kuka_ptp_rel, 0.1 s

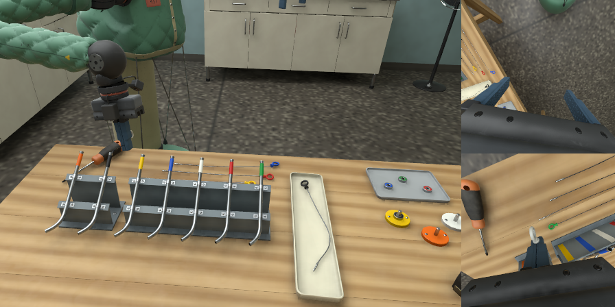R joints 74 83 -78 105 77 -76 87, 705 -642 104, 23 -7 -97, 88 45 17, 0. L joints 106 18 -88 84 -76 98 -113, 813 -66 384, 0 0 -100, 0 100 0, 110. Torso joints 638. Camera 1365 -1078 568, -51 67 -54, 79 62 2

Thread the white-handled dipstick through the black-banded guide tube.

R: PTP_REL {A1 0.12, A2 0.04, A3 0.39, A4 -1.03, A5 2.40, A6 -0.27, A7 -1.66}
